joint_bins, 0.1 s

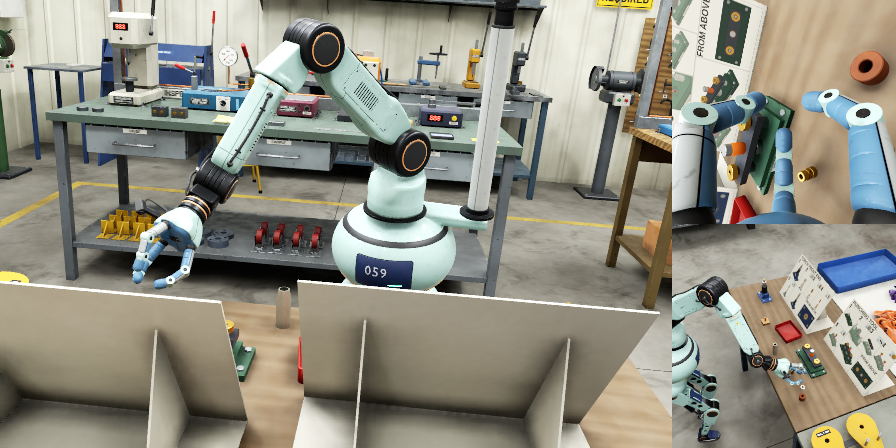R joints 41 38 106 -49 -37 -148, 556 -367 98, 83 -17 -53, -51 12 -85, 39, tips 0 -28 146, 24 14 147, -24 14 146. Torso joints 271. Base. Camera 1483 193 561, -93 -21 -32, -24 97 6

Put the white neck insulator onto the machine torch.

127 125 136 143 129 117 70 128 128 128 128 128 128 128 128 128 128 128 128 128
